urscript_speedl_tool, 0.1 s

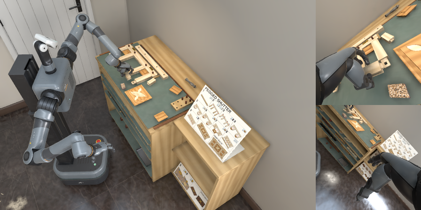R -323 1289 726, 1 100 -1, 68 0 73, 96, tips 17 -13 122, 29 106 123, 6 107 125, -18 107 121. L -247 1381 1494, 1 100 0, -78 0 -63, 16, tips 17 -24 108, 26 -67 109, 6 -45 64, -14 -42 57. Base. Camera 2294, 0 76 65, 100 0 0

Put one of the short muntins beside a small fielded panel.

speedl(in_tool([0.000, 0.000, 0.000, 0.00, 0.00, 0.00]), a=5) # right
rq_move(0) # right
set_thumb([0.000, 0.000, 0.000]) # right
set_index([0.000, 0.000, 0.000]) # right
set_middle([0.000, 0.000, 0.000]) # right
set_ring([0.000, 0.000, 0.000]) # right
speedl(in_tool([-0.018, 0.010, 0.065, 0.00, 0.00, 0.00]), a=5) # left
rq_move(253) # left
set_thumb([0.000, 0.000, 0.000]) # left
set_index([0.000, 0.000, 0.000]) # left
set_middle([0.000, 0.000, 0.000]) # left
set_ring([0.000, 0.000, 0.000]) # left
set_base([0.000, 0.000, 0.00])
